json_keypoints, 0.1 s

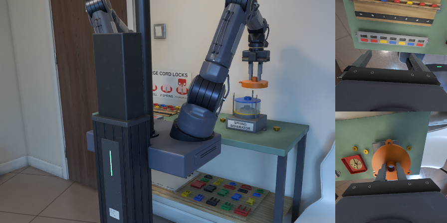R 475 -219 232, 0 0 -100, 0 -100 0, 27. L 332 415 197, 0 0 -100, 0 -100 0, 110. Base. Camera -914 -741 442, 78 57 -24, 58 -81 -2
{"right": {"points": [474.0, -218.4, 352.4, 474.6, -195.3, 232.3, 474.4, -242.4, 232.5]}, "left": {"points": [331.8, 415.5, 316.9, 331.5, 350.4, 196.9, 331.5, 480.4, 196.9]}, "base": [0.0, 0.0, 0.000]}

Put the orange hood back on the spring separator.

{"right": {"points": [459.2, -197.1, 339.9, 459.4, -179.2, 219.9, 459.2, -215.1, 219.9]}, "left": {"points": [331.8, 415.4, 316.8, 331.6, 350.4, 196.8, 331.6, 480.4, 196.8]}, "base": [-0.1, -0.2, 0.000]}
